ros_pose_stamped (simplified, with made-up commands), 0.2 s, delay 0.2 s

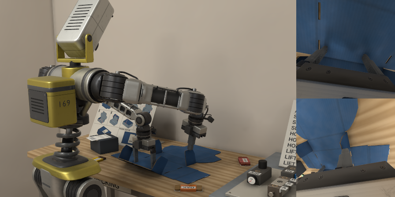R 546 -129 91, 1 24 -97, -4 -97 -24, 0. L 403 29 15, 0 0 -100, -3 -100 0, 110. Base. Camera -778 -1269 617, 67 72 -17, 73 -69 -2
right_pose: {position: {x: 0.5464, y: -0.1292, z: 0.0906}, orientation: {x: -0.992, y: 0.019, z: -0.004, w: 0.122}}
right_gripper: {position: 0.0000}
left_pose: {position: {x: 0.4030, y: 0.0291, z: 0.0148}, orientation: {x: -1.000, y: 0.016, z: -0.001, w: 0.000}}
left_gripper: {position: 0.1095}
base: {forward: 0.0000, left: 0.0000, turn_left: 0.000}

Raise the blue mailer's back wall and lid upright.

right_pose: {position: {x: 0.5914, y: -0.1340, z: 0.1021}, orientation: {x: -0.995, y: 0.017, z: -0.096, w: 0.025}}
left_pose: {position: {x: 0.4034, y: 0.0303, z: 0.0060}, orientation: {x: -1.000, y: 0.016, z: 0.000, w: 0.001}}
left_gripper: {position: 0.1097}
